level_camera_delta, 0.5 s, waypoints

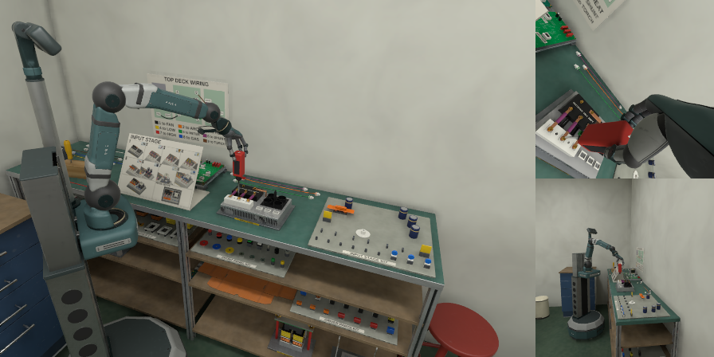R -98 577 1334, 29 94 -20, 52 3 86, 38, tips 21 18 125, 24 69 126, 6 72 125. Base. Camera 867, 2 45 89, 100 -4 0

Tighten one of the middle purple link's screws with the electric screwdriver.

R499509500500500500485t501541486i497479493m500482493 B500500500
